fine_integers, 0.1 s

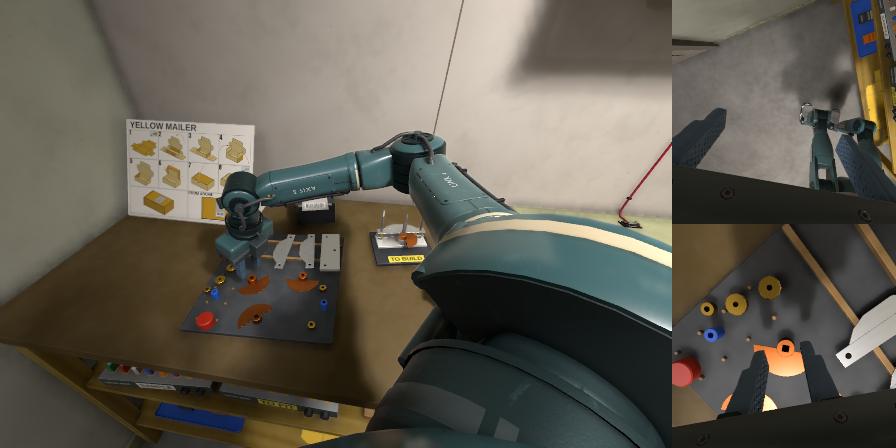R 517 -245 61, 20 3 -98, 18 -98 0, 33. L 403 420 359, 0 0 -100, 0 -100 0, 110. Base. Head -48 37. Camera 88 -65 499, 53 -59 -60, -74 -67 0
51668,-24535,6093,-30986,-2745,-3196,3300,40257,42048,35865,-31413,4,4,11000,0,0,0,-8383,6447

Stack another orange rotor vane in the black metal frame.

51635,-24552,5851,-30978,-2764,-3217,3300,40238,42051,35864,-31416,3,6,11000,5,7,5,-8379,6447
